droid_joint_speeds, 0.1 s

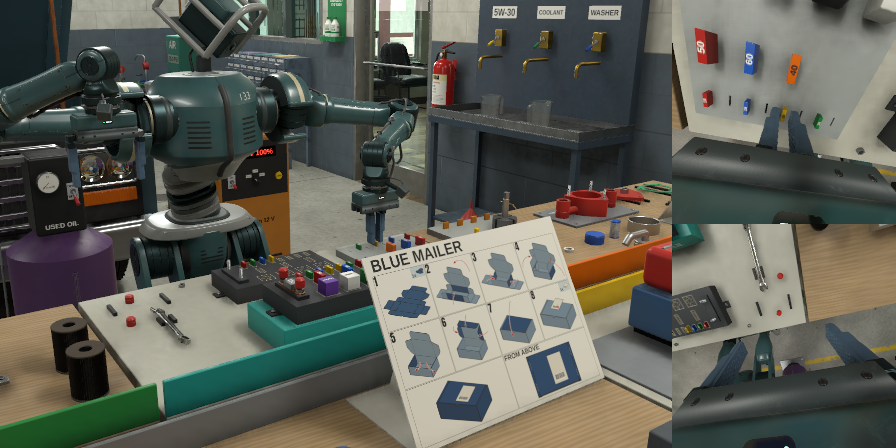R joints 109 77 -80 120 -71 112 -132, 336 -338 1125, 1 0 -100, -2 -100 0, 110. L joints 69 74 -85 127 76 -82 53, 340 293 888, 1 0 -100, -2 -100 0, 14. Torso joints 405. Base. Camera 1672 -718 1431, -79 53 -29, 56 83 0

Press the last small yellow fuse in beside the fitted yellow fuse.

[0.00, 0.00, 0.00, 0.00, 0.00, 0.00, 0.00, 0.00, -0.02, -0.01, -0.01, 0.00, -0.03, 0.02, 0.01, 0.87, 0.000, 0.000, 0.000, 0.00]
